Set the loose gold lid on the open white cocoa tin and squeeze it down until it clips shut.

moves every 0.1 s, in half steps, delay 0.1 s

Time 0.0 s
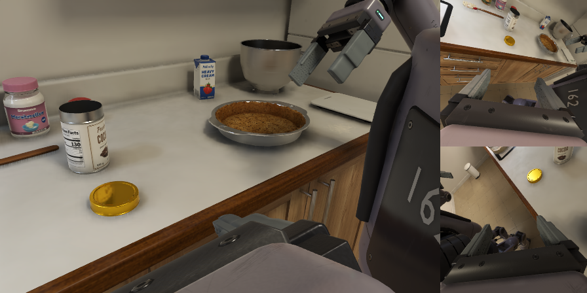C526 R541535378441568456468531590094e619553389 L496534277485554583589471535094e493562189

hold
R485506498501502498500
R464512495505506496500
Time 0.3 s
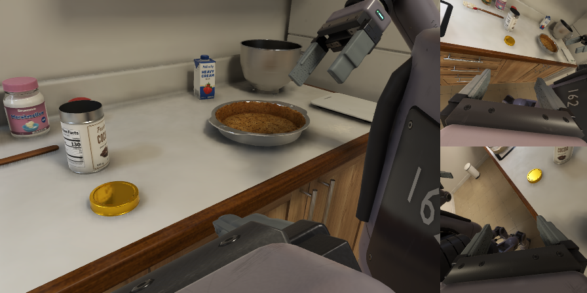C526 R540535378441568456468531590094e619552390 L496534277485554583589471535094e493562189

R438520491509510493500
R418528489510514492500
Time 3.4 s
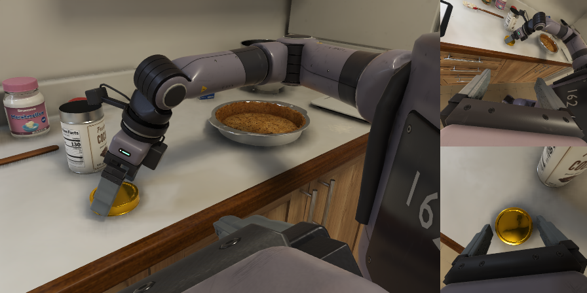C526 R462585370458590507516500599094e542535412 L495534277485554583589471535094e493562189

R500504500
hold
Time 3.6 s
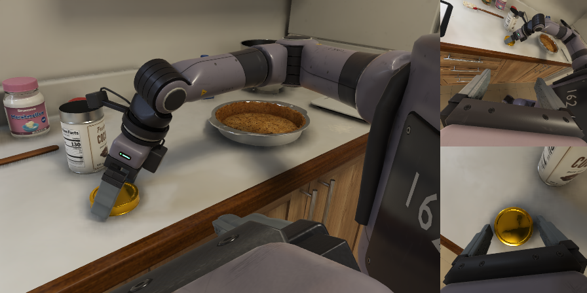C526 R462586370458590507516500599094e542535412 L495534277485554583589471535094e493562189

hold
R500500500500500500477
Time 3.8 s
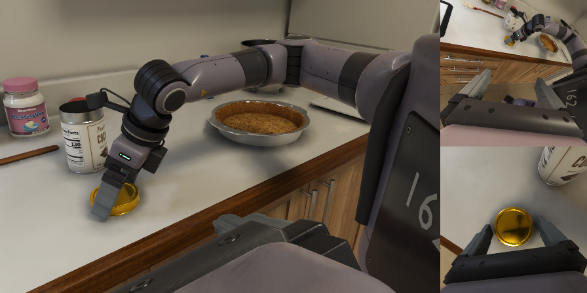C526 R462587370458590507516500599094e542535412 L496534277485554583589471535094e493562189

hold
hold
hold
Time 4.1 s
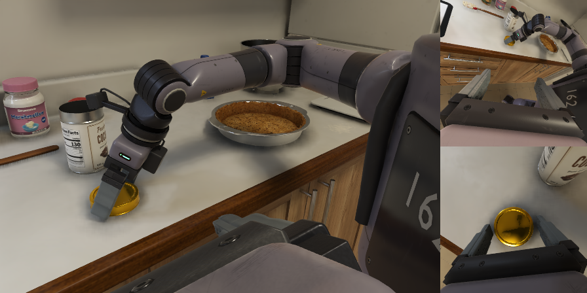C526 R462587370458590507516500599087e542535412 L496534277485554583589471535094e493562189

hold
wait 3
R500474500
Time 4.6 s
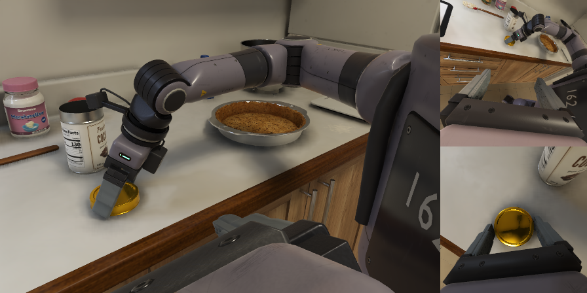C526 R462587370458590507516500599084e542535412 L496534277485554583589471535094e493562189

R500446500
R501420503501502505500
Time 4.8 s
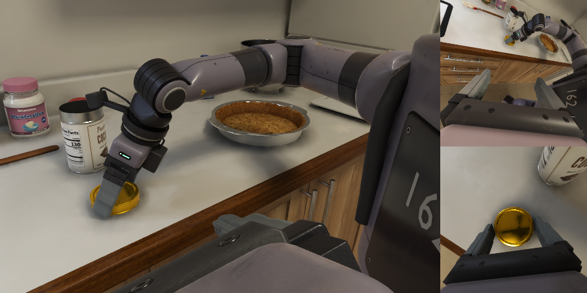C526 R462585370458590507516500599084e542535412 L495534277485554583589471535094e493562189

R500406512504506514500
R498402531503508518500
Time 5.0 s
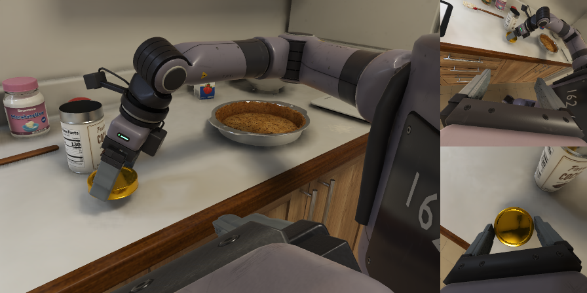C526 R462574371455589508517500599084e543532412 L495534277485554583589471535094e493562189

R495408553505508519500
R488422572505508519500
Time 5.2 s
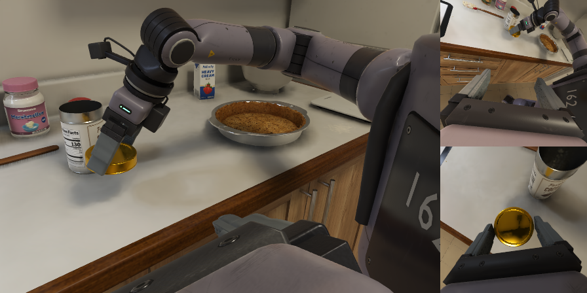C526 R462566373450586510519500598084e545531413 L495534277485554583589471535094e493562189

R481438584505508519500
R474456584503508518500
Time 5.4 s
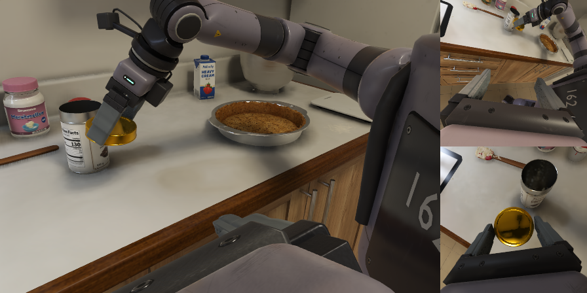C526 R460555383443581514523500597084e551529414 L496534277485554583589471535094e493562189

R468474574504508516500
R467492552
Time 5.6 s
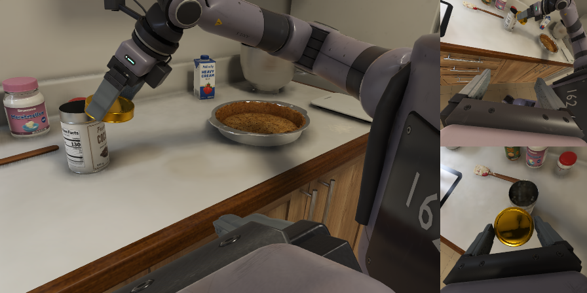C526 R458551390440578516525500597084e552529414 L496534277485554583589471535094e493562189

R468502530e489496498
R479506513e492492498
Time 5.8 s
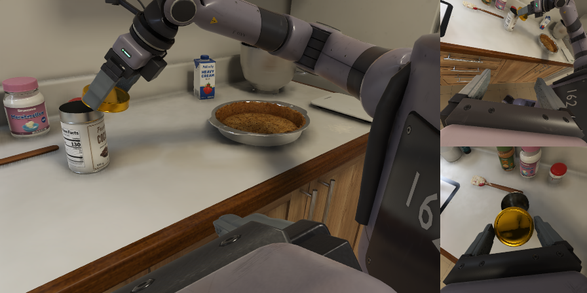C526 R454550396437576518527500596084e552530414 L496534277485554583589471535094e493562189

R490504506e496496500
hold
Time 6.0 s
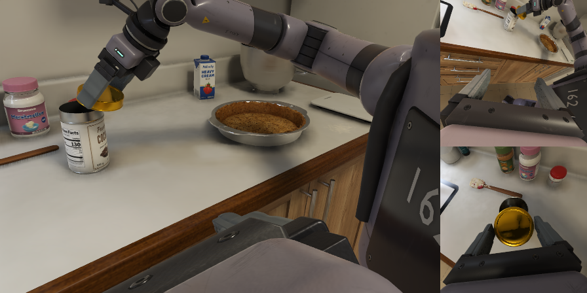C526 R451551398437576518527500596084e551528414 L495534277485554583589471535094e493562189

hold
R500500500
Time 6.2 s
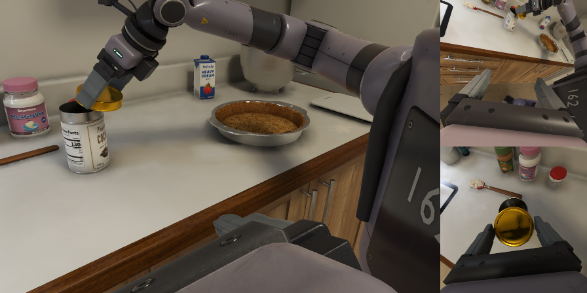C526 R451551398437576518527500596084e551529414 L496534277485554583589471535094e493562189

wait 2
R484502504
R468502511
